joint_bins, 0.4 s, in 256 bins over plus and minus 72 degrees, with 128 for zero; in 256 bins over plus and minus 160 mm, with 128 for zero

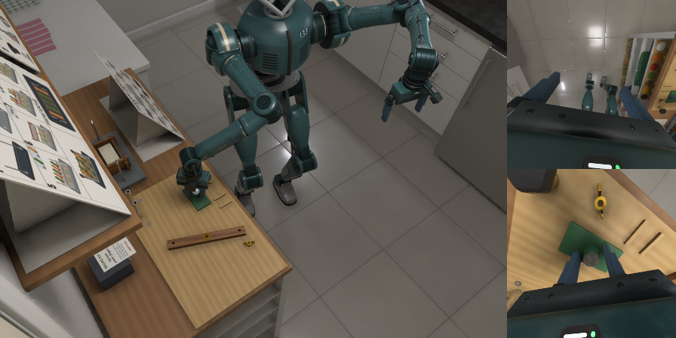R joints 88 -15 113 104 98 68 120, 373 -440 38, 0 0 -100, 51 86 0, 42. L joints 129 26 -119 65 124 -97 32, 540 209 391, 0 0 -100, 0 -100 0, 110. Torso joints 406. Base. Camera 1265 -565 1403, -55 21 -81, 35 94 1

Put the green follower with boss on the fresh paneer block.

128 128 128 128 128 128 129 7 128 128 128 128 128 128 128 255 128 128 128 128
